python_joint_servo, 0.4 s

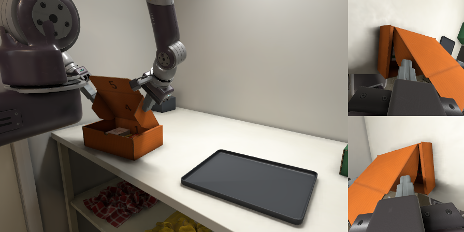R joints 9 22 43 98 84 39 -82, 445 -110 165, 26 60 -76, 0 -79 -62, 0. L joints 14 21 48 91 73 42 -77, 447 137 163, 23 -60 -76, -4 -79 61, 0. Torso joints 749. Base. Camera -203 -615 362, 82 51 -27, 53 -85 -1
right.servo_j([0.165, 0.382, 0.751, 1.715, 1.469, 0.687, -1.439])
right.gripper.move(0.000)
left.servo_j([0.243, 0.365, 0.831, 1.590, 1.281, 0.733, -1.352])
left.gripper.move(0.000)
torso.move(0.749)
base.move(0.000, 0.000, 0.000)

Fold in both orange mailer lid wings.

right.servo_j([0.230, 0.381, 0.722, 1.723, 1.386, 0.715, -1.413])
right.gripper.move(0.002)
left.servo_j([0.294, 0.399, 0.791, 1.563, 1.198, 0.767, -1.316])
left.gripper.move(0.002)
